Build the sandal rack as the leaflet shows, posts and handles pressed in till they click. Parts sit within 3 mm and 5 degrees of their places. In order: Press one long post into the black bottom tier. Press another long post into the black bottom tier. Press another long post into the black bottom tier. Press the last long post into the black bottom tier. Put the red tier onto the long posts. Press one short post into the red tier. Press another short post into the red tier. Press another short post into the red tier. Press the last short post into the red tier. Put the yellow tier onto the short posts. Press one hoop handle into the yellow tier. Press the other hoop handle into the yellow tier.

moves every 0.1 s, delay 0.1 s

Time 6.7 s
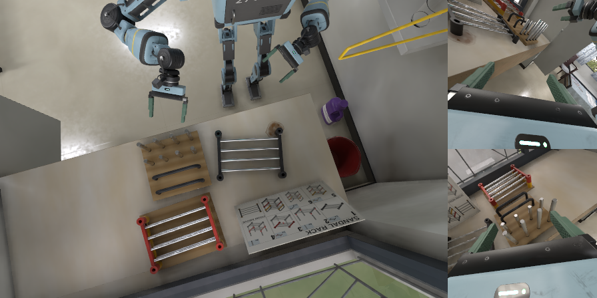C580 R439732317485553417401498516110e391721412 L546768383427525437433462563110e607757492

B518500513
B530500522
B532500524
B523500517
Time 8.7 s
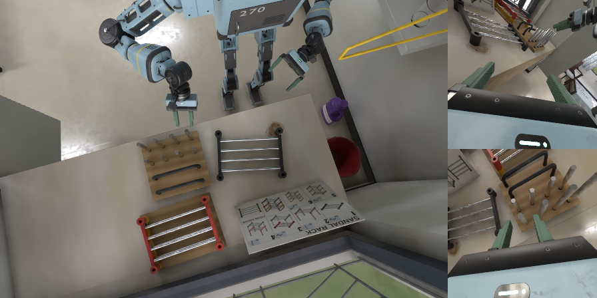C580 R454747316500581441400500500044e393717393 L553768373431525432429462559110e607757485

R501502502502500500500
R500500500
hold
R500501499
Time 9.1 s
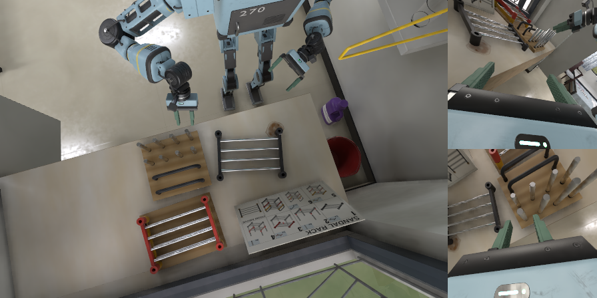C580 R454747317500582443400500500044e393717393 L553768373431525432429462559110e607757485

R501507495
R501514491
R501519487
R501521485
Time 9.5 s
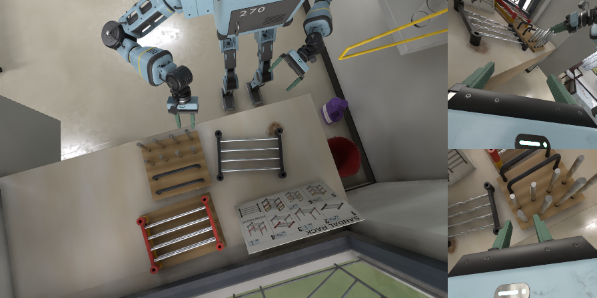C580 R455752314500582443400500500044e394719393 L553768373431525432429462559110e607757485

R501521485
R500520487
R500517489
R500513491
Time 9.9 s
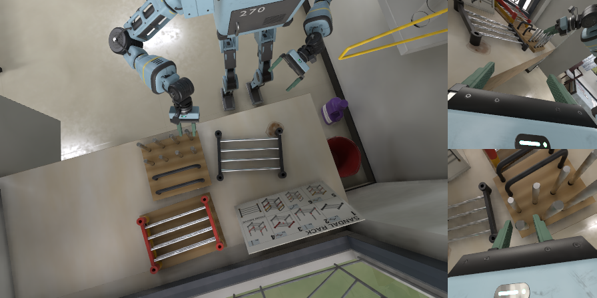C580 R455761308500582443400500500044e398725391 L553768373431525432429462559110e607757485

R500507494
hold
hold
R499499501500500500460
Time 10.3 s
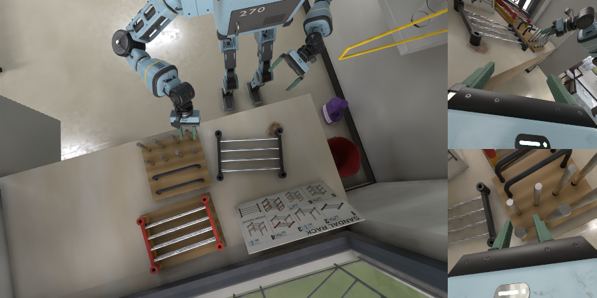C580 R455763306500582443400500500044e400728391 L553768373431525432429462559110e607757485

R499500500500500500460
R500500500500500500460
hold
hold
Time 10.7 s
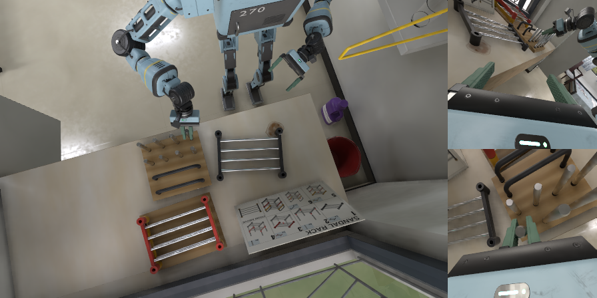C580 R455763306500582443400500500017e400728391 L553768373431525432429462559110e607757485

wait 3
R500489500
R502477499500499500500
R514471494500497500500
R527472489500496500500
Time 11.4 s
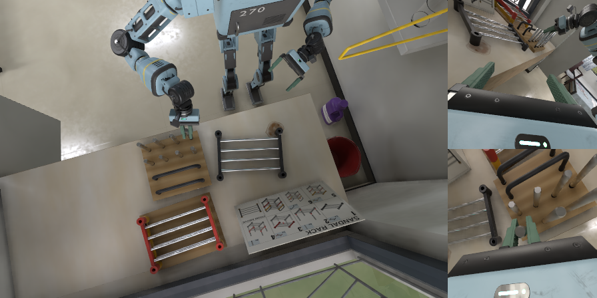C580 R455758306501582442400500499017e400726390 L553768373431525432429462559110e607757485

R539483483500494500500
R546494480499492500500
R549499479499492500500
R550499479500492500500
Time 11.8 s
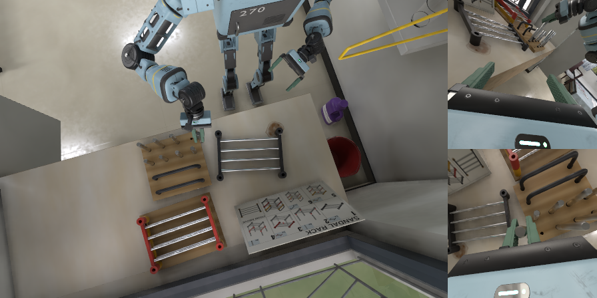C580 R471751299506582443400500490017e411731377 L553768373431525432429462559110e607757486

R549499480500492500500
R549499480500492500500
R550500480499491500500
R550500480499491500500
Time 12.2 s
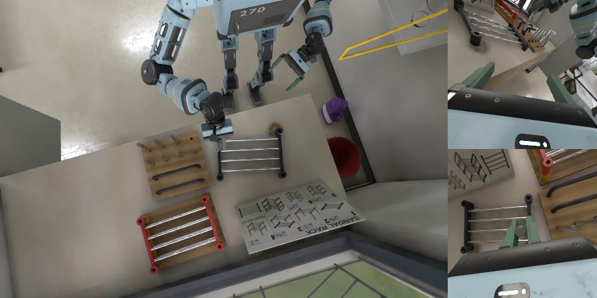C580 R493751291512582444402500479017e429735364 L553768373431525432428462559110e607757486

R549499480500492500500
R548499480500492499500
R549500480500492499500
R549500480500492500500
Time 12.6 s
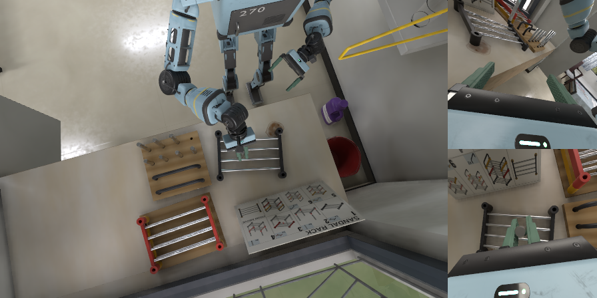C580 R517751281520582446406500465017e452733353 L553768373431525432429462559110e607757486

R549499480499492500500
R548499480499492500500e539483486
R546500481500493499500e539481487
R544499482500493499500
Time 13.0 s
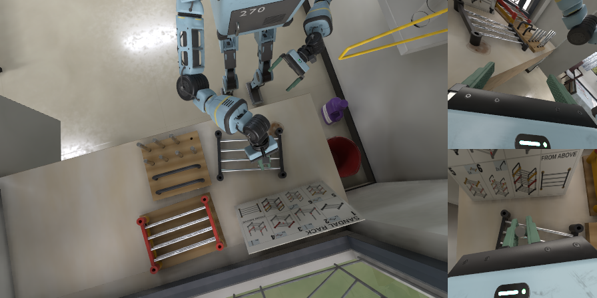C580 R536751274525582448411499455017e466729349 L553768373431525432428462559110e607757486

R535500486500494500500
R524499490500496500500
R511500495
hold
